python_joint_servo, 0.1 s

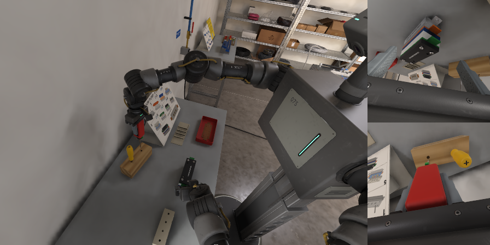R joints 95 5 -123 37 -73 29 155, 687 -220 250, 0 1 -100, 50 87 0, 42. L joints 68 30 -99 110 -40 -18 72, 437 29 146, 8 -58 -81, 99 13 0, 110. Torso joints 925. Base. Camera 558 360 862, -11 -72 -68, -99 5 11
right.servo_j([1.650, 0.092, -2.147, 0.648, -1.266, 0.502, 2.702])
right.gripper.move(0.042)
left.servo_j([1.189, 0.526, -1.723, 1.927, -0.693, -0.307, 1.259])
left.gripper.move(0.110)
torso.move(0.925)
base.move(0.000, 0.000, 0.000)

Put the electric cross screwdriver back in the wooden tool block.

right.servo_j([1.653, 0.094, -2.143, 0.654, -1.268, 0.498, 2.704])
right.gripper.move(0.032)
left.servo_j([1.189, 0.527, -1.723, 1.928, -0.692, -0.308, 1.258])
